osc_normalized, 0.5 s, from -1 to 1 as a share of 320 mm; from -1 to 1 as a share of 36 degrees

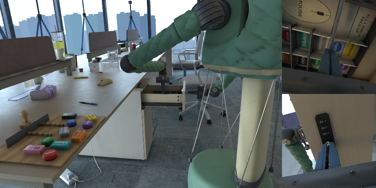R 450 -250 605, 87 49 0, 0 0 -100, 4. L 641 -156 616, 2 -4 -100, 87 49 0, 2. Base. Camera -412 1295 1140, 64 -71 -29, -75 -66 -5

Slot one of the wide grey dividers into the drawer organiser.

[0.000, 0.000, 0.000, 0.000, 0.000, 0.000, 1.00, 0.000, 0.003, -0.031, 0.001, 0.002, -0.014, 1.00, 0.000, 0.000, 0.000]
